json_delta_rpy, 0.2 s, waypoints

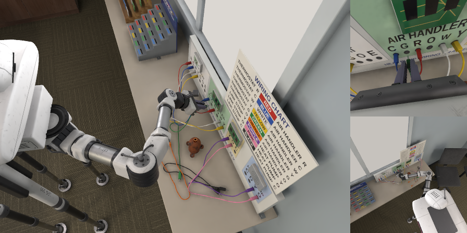R 822 179 878, 77 16 -62, 21 -98 0, 11. Base. Camera 609 -462 1850, 6 52 -85, 99 -12 0

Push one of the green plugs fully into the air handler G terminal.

{"arm": {"position": {"x": 3.2, "y": 1.7, "z": 0.0}, "rotation": {"roll": 0.0, "pitch": 0.0, "yaw": -0.5}, "grip": 0.00}, "base": {"forward": 0.2, "left": 0.1, "turn_left": 0.0}}
